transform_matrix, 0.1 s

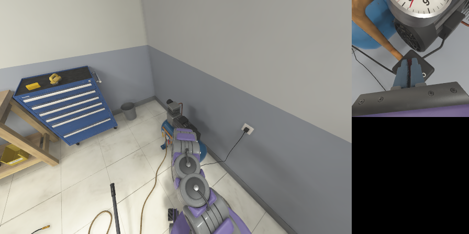R 682 -8 700, 76 -42 -51, 65 44 61, 10. Base. Camera 59 141 1607, 71 -3 -70, -4 -100 0
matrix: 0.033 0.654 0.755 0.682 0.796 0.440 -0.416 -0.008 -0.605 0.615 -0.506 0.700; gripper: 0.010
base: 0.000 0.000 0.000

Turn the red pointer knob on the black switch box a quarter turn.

matrix: 0.111 0.561 0.821 0.680 0.851 0.373 -0.370 -0.011 -0.513 0.739 -0.436 0.700; gripper: 0.000
